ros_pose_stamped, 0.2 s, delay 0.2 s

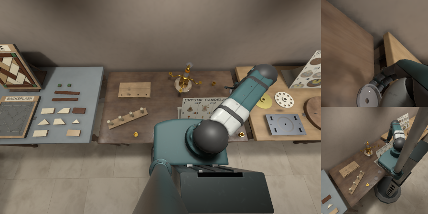R 507 -448 39, -12 -13 -98, 85 -53 -4, 50, tips 15 15 124, 25 80 125, 7 80 125. Base. Head 0 69. Camera -4 173 988, 36 0 -93, 0 -100 0
pose: {position: {x: 0.5073, y: -0.4476, z: 0.0389}, orientation: {x: 0.869, y: 0.487, z: -0.086, w: 0.027}}
gripper: {position: 0.0498}
thumb: {thumb_x: 0.0151, thumb_y: 0.0149, thumb_z: 0.1242}
index: {index_x: 0.0246, index_y: 0.0795, index_z: 0.1253}
middle: {middle_x: 0.0065, middle_y: 0.0797, middle_z: 0.1254}
base: {forward: 0.0000, left: 0.0000, turn_left: 0.000}
head: {pan: 0.000, tilt: 1.200}

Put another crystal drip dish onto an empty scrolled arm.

pose: {position: {x: 0.5074, y: -0.4477, z: 0.0434}, orientation: {x: 0.869, y: 0.487, z: -0.086, w: 0.027}}
gripper: {position: 0.0353}
thumb: {thumb_x: 0.0154, thumb_y: 0.0284, thumb_z: 0.1225}
index: {index_x: 0.0237, index_y: 0.0723, index_z: 0.1245}
middle: {middle_x: 0.0064, middle_y: 0.0726, middle_z: 0.1242}
head: {pan: 0.000, tilt: 1.198}
